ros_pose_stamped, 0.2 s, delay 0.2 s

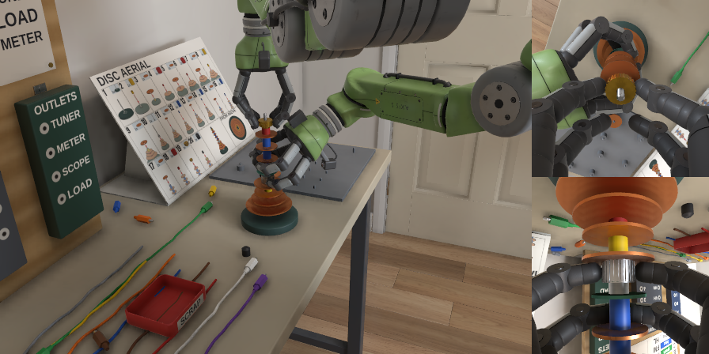R 597 -51 105, 31 80 -51, -93 36 0, 23, tips 19 -21 131, 18 18 131, -18 11 128, -18 -11 128. L 605 -80 209, 0 0 -100, 63 78 0, 22, tips 19 19 147, 18 -20 147, -18 -16 147, -18 16 146. Base. Camera -74 488 520, 69 -57 -44, -65 -76 -4
right_pose: {position: {x: 0.5973, y: -0.0511, z: 0.1046}, orientation: {x: -0.491, y: 0.718, z: 0.277, w: 0.407}}
right_gripper: {position: 0.0232}
right_thumb: {thumb_x: 0.0189, thumb_y: -0.0210, thumb_z: 0.1305}
right_index: {index_x: 0.0184, index_y: 0.0182, index_z: 0.1310}
right_middle: {middle_x: -0.0184, middle_y: 0.0105, middle_z: 0.1280}
right_ring: {ring_x: -0.0184, ring_y: -0.0108, ring_z: 0.1277}
left_pose: {position: {x: 0.6047, y: -0.0800, z: 0.2093}, orientation: {x: -0.335, y: -0.942, z: 0.001, w: 0.001}}
left_gripper: {position: 0.0225}
left_thumb: {thumb_x: 0.0185, thumb_y: 0.0187, thumb_z: 0.1475}
left_index: {index_x: 0.0184, index_y: -0.0198, index_z: 0.1471}
left_middle: {middle_x: -0.0184, middle_y: -0.0158, middle_z: 0.1466}
left_ring: {ring_x: -0.0184, ring_y: 0.0161, ring_z: 0.1465}
base: {forward: 0.0000, left: 0.0000, turn_left: 0.000}

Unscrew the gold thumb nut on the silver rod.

right_pose: {position: {x: 0.5975, y: -0.0512, z: 0.1045}, orientation: {x: -0.492, y: 0.718, z: 0.277, w: 0.407}}
right_gripper: {position: 0.0214}
right_thumb: {thumb_x: 0.0189, thumb_y: -0.0207, thumb_z: 0.1305}
right_index: {index_x: 0.0184, index_y: 0.0157, index_z: 0.1304}
right_middle: {middle_x: -0.0184, middle_y: 0.0104, middle_z: 0.1278}
right_ring: {ring_x: -0.0184, ring_y: -0.0106, ring_z: 0.1280}
left_pose: {position: {x: 0.5892, y: -0.0863, z: 0.2092}, orientation: {x: -0.737, y: -0.676, z: 0.002, w: -0.001}}
left_gripper: {position: 0.0229}
left_thumb: {thumb_x: 0.0184, thumb_y: 0.0187, thumb_z: 0.1467}
left_index: {index_x: 0.0184, index_y: -0.0197, index_z: 0.1462}
left_middle: {middle_x: -0.0184, middle_y: -0.0081, middle_z: 0.1467}
left_ring: {ring_x: -0.0184, ring_y: 0.0083, ring_z: 0.1465}
base: {forward: 0.0001, left: -0.0001, turn_left: 0.000}
